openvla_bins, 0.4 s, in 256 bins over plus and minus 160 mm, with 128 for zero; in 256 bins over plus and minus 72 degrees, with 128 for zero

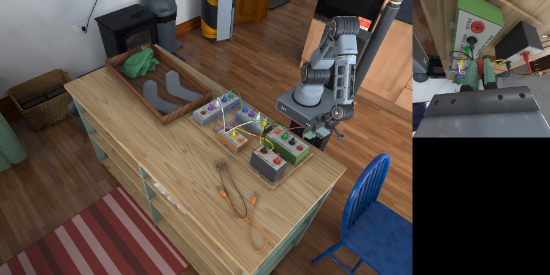R 471 -18 1343, -48 46 75, -26 74 -62, 13. Base. Camera 1171, 1 -67 -74

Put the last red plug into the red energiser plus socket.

131 149 150 126 129 131 0 128 128 128
